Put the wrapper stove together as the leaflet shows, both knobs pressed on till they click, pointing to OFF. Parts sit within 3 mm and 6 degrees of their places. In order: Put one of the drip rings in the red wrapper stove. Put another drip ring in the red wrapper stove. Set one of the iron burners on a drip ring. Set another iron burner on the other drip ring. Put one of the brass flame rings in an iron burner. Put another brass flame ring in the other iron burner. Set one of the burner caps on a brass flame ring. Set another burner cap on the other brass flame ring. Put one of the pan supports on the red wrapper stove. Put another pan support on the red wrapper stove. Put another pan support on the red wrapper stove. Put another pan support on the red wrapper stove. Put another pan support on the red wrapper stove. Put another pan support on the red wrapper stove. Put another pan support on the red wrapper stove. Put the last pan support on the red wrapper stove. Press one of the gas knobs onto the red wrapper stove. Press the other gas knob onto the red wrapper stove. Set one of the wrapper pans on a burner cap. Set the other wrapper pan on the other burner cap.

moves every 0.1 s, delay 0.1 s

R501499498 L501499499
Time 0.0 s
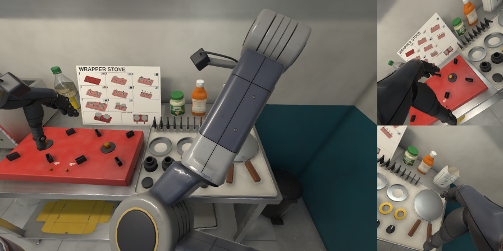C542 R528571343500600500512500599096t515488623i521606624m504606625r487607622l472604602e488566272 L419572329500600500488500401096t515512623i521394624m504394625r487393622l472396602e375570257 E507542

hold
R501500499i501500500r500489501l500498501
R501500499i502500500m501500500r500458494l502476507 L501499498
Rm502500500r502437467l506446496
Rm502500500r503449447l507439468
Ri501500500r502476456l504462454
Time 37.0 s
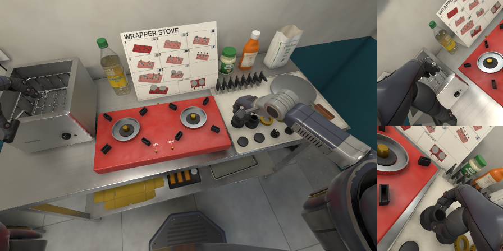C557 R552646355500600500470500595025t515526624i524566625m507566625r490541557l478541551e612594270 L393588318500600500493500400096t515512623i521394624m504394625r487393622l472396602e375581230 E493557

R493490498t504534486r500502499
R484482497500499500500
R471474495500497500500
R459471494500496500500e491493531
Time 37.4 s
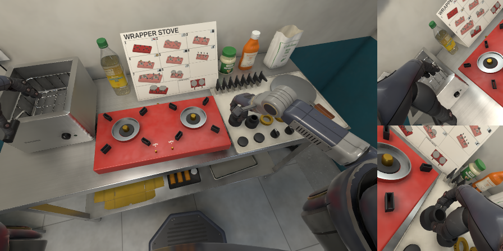C557 R546641354500600500469500595025t515526624i524567625m507566625r490543556l478542551e611594273 L393588318500600500493500400096t515512623i521394624m504394625r487393622l472396602e375581230 E493557

R448474494500496500500e485494540
R441479493500495500500e476497545
R438487492500494501500e468500545
R437493492500495501500e463501543
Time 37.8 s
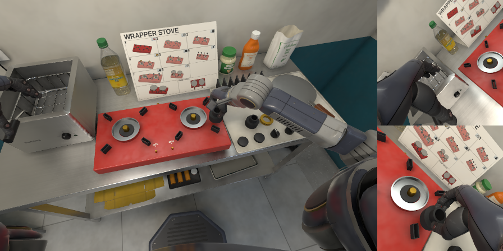C557 R522631351500600500462500592025t515526624i524567625m507566625r490543556l478542551e604592289 L393588318500600500493500400096t515512623i521394624m504394625r487393622l472396602e375581230 E493557

R437496492500495500500e457500541
R436497492500494500500e453499537
R437498491500494501500e451498532
R437498491500494501500e449496528
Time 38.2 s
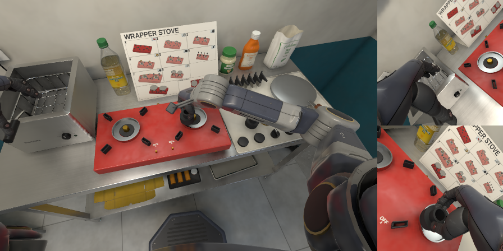C557 R498630348500600499455501589025t515526624i524567625m507566625r490543556l478542551e586592307 L393588318500600500493500400096t515512623i521394624m504394625r487393622l472396602e375581230 E493557

R437497492501494501500e446494524
R437497492501495501500e444492519
R437497491500495501500e443491514
R438497491500494501500e443490509
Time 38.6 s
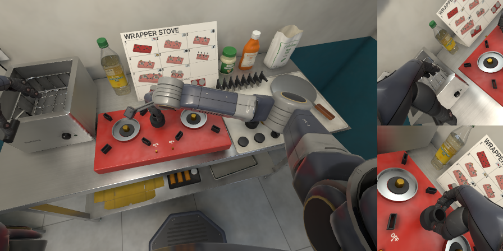C557 R466630345500600499447501585025t515526624i524567625m507566625r490543556l478542551e562589318 L393588318500600500493500400096t515512623i521394624m504394625r487393622l472396602e376581230 E493557

R442498492501494501500e447489504
R450499494501495501500
R464501495500497501500
R478503497500498501500
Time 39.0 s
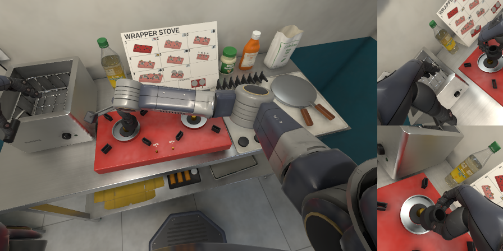C557 R441630342499600499441501581025t515526624i524567625m507566625r490543556l478542551e539585320 L393588318500600500493500400096t515512623i521394624m504394625r487393622l472396602e376581230 E493557

R491501499
R499499499
hold
hold
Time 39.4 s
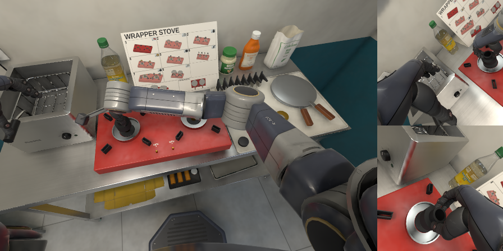C557 R437632341499600498440501580025t515526624i524567625m507566625r490543556l478542551e533585318 L393588318500600500493500400096t515512623i521394624m504394625r487393622l472396602e376581230 E493557

hold
R501498499
R501502499
R502509499
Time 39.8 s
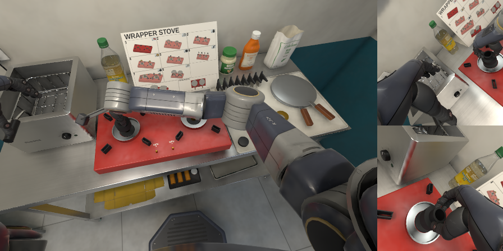C557 R437632341499600499440500580025t515526624i524567625m507566625r490543556l478542551e533585318 L393588318500600500493500400096t515512623i521394624m504394625r487393622l472396602e376581230 E493557

R502514499501499500500
R502514500
R502512499t502518495i499490497m499492497
R501505499t499500500i500499500m500499500e499499500
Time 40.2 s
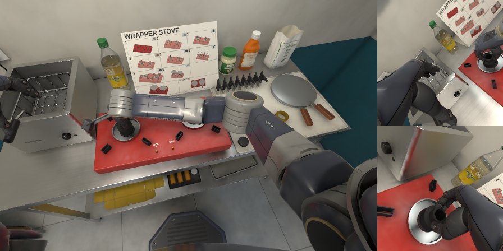C557 R437639342499600499439500579025t515526624i524567625m507566625r490543556l478542551e533588317 L393588318500600500493500400096t515512623i521394624m504394625r487393622l472396602e376581230 E493557

Rt500499500i500502500m500502500
Rt500498500i500503500m501503500
Rt500497500i500504500m500504500
Rt501493500i500507500m500508500r500499502l500499501
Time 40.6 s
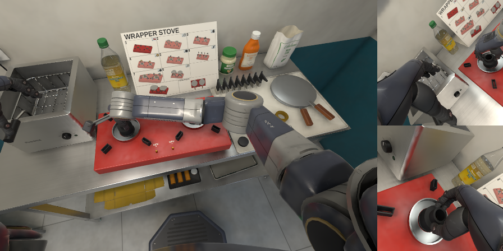C557 R437639342499600499439500579031t514523624i524569625m507569625r490543556l478542551e533588317 L393588318500600500493500400096t515512623i521394624m504394625r487393622l472396602e376581230 E493557

Rr500497503l500500503
Rt500496500m500504500r500498506l500499504
Rt500499500r500499504
Rt500501500r500500503l501498505
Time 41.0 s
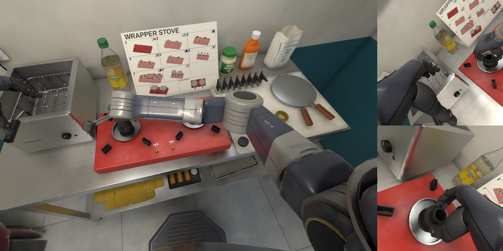C557 R437639342499600499439500579044t515517624i524575625m507576625r490540560l478541554e533588317 L393588318500600500493500400096t515512623i521394624m504394625r487393622l472396602e376581230 E493557

Rr500500502
Rr500500502
Rr500500502l500500502
Rr500500502
Rr500500502
hold
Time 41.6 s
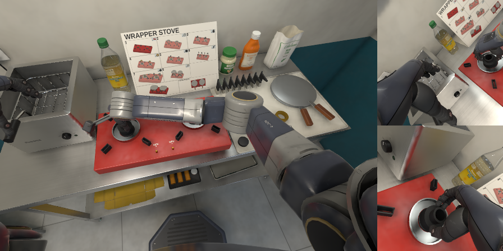C557 R437639342499600499439500579043t515518624i524576625m507576625r490540565l478539559e533588317 L393588318500600500493500400096t515512623i521394624m504394625r487393622l472396602e376581230 E493557

Rr500500501
R502499499
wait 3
R502489499t500498500i500502500m500502500
R505478499
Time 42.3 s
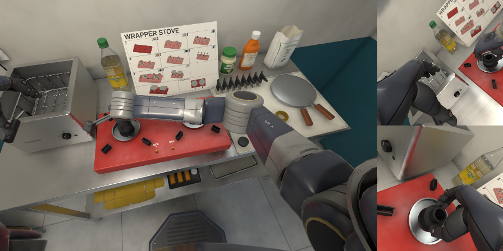C557 R437639342499600499439500579043t515518624i524576625m507576625r490540566l478539560e533588317 L393588318500600500493500400096t515512623i521394624m504394625r487393622l472396602e376581230 E493557

R515475501500502500500
R528478502500503500500
R544488505500504500500e537501505
R557500506500505500500e548506501
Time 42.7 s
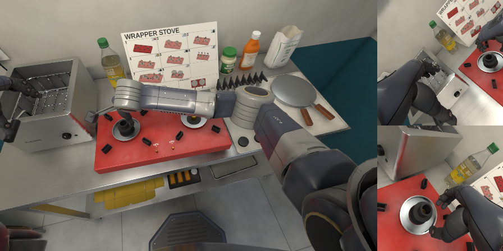C557 R446629343499600500442499581046t515516624i524577625m507578625r490540566l478539560e539586319 L393589318500600500493500400096t515512623i521394624m504394625r487393622l472396602e376581230 E493557

R562506507500505499500e553511495
R563507507500506499500e553512489
R563508507500506499500e553511484
R563508506499506499500e552510479
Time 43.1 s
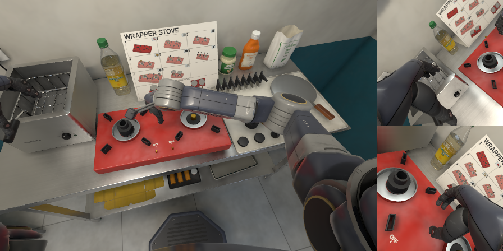C557 R473632346499600500449499586046t515516624i524577625m507578625r490540566l478539560e562590317 L393588318500600500492500400096t515512623i521394624m504394625r487393622l472396602e376581230 E493557

R563507506499506500500e551508475
R563507507500506500500e549505471
R563508507500506499500e545503468
R563507508500506499500e542502465
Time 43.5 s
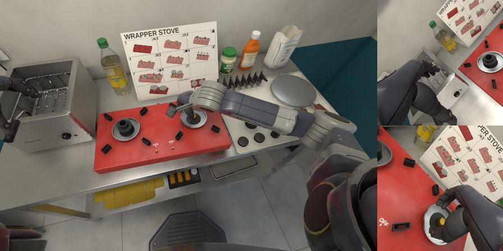C557 R500635350499600500457500590046t515516624i524577625m507578625r490540566l478539560e585594306 L393588318500600500493500400096t515512623i521394624m504394625r487393622l472396602e376581230 E493557

R564508508500506499500e539500463
R563508507500506500500e535497462
R563508507500506500500
R563508507499506499500
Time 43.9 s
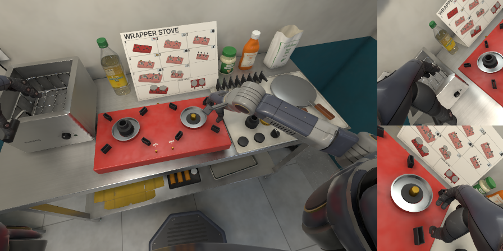C557 R528639354499600500466499594046t515516624i524577625m507578625r490540566l478539560e603594289 L393588318500600500493500400096t515512623i521394624m504394625r487393622l472396602e375581230 E493557

R563509507499506499500e521492466
R562509507500506500500e518490469
R557509507500505500500e514492474
R550509506500504499500e509495480
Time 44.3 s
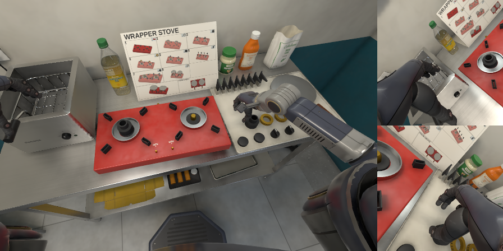C557 R556643357500600500474500597046t515516624i524577625m507578625r490540566l478539560e613591273 L393588318500600500493500400096t515512623i521394624m504394625r487393622l472396602e375581230 E493557

R537509504500504499500e505497487
R523508502e502500492
R511504501501501500500e501500497
hold
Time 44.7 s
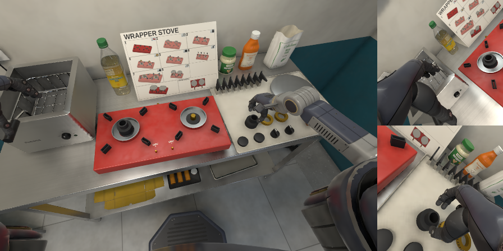C557 R570647359500600500478500598046t515516624i524577625m507578625r490540566l478539560e615590266 L393588318500600500493500400096t515512623i521394624m504394625r487393622l472396602e375581230 E493557

hold
hold
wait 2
R499500498
hold
